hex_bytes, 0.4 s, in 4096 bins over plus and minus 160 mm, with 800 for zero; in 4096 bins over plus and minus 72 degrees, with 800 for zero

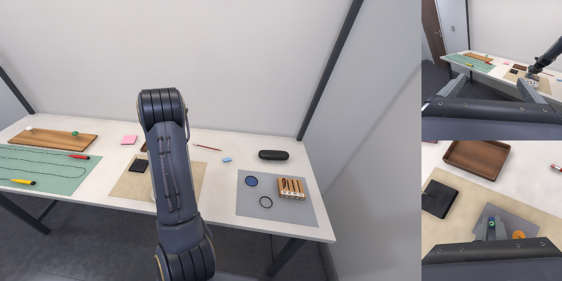R -209 678 584, -19 86 48, 94 1 35, 13. L -411 405 -52, -33 13 94, 94 1 33, 110. Camera 1509, 0 66 75, 100 0 0

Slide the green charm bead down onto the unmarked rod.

8E97FF673800800800F00801803800800800800000
